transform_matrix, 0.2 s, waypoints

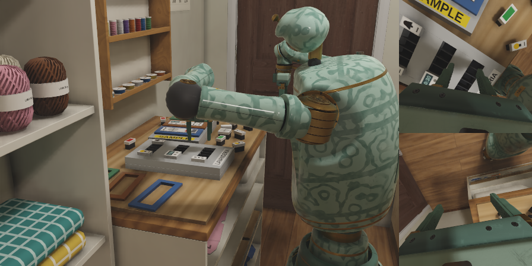R 261 -503 118, -1 0 -100, -1 100 0, 110. L 469 15 100, 8 -22 -97, -95 -32 0, 53. Base. Camera 73 1246 532, 29 -91 -31, -95 -30 0
right matrix: -1.000 -0.008 -0.009 0.261 -0.008 1.000 -0.003 -0.503 0.009 -0.003 -1.000 0.118; gripper: 0.110
left matrix: 0.307 -0.949 0.076 0.469 -0.922 -0.317 -0.221 0.015 0.234 -0.002 -0.972 0.100; gripper: 0.053
base: 0.000 0.000 0.000

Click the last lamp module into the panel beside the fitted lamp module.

right matrix: -1.000 -0.008 -0.008 0.260 -0.008 1.000 -0.002 -0.503 0.008 -0.002 -1.000 0.118
left matrix: 0.486 -0.871 0.071 0.430 -0.862 -0.492 -0.125 -0.035 0.144 -0.001 -0.990 0.100
